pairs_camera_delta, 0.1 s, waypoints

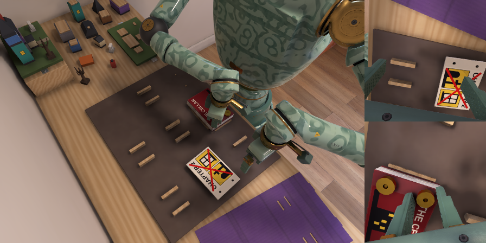R 119 -6 893, 0 51 86, -36 80 -47, 32. L 224 104 735, 0 50 86, -81 50 -30, 110. Base. Camera 823, 0 -51 -86

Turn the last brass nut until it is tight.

R: position x=+0 y=+0 z=+1 rotation rx=+0.0 ry=-3.0 rz=-5.2 | L: position x=+0 y=-1 z=+0 rotation rx=+0.6 ry=+0.2 rz=-0.1 | base forward=+0 left=+0 turn_left=+0.0
